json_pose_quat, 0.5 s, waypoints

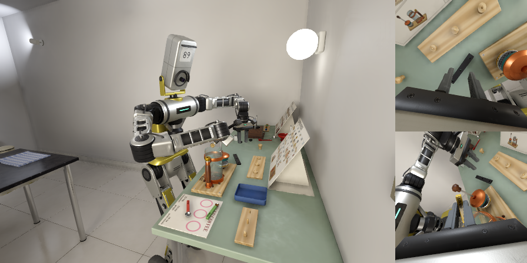R 349 -7 1042, -46 80 -38, 75 13 -65, 11. L 341 259 942, 0 0 -100, -55 -83 0, 35. Base. Camera 819 -798 1314, -59 76 -26, 80 60 -5
{"right": {"position": [0.349, -0.007, 1.042], "rotation": [0.553, -0.655, -0.509, -0.075], "gripper": 0.011}, "left": {"position": [0.341, 0.259, 0.942], "rotation": [0.002, -0.958, 0.288, 0.001], "gripper": 0.035}, "base": [0.000, 0.000, 0.000]}

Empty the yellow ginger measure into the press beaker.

{"right": {"position": [0.362, -0.028, 1.041], "rotation": [0.774, -0.492, -0.385, -0.105], "gripper": 0.009}}
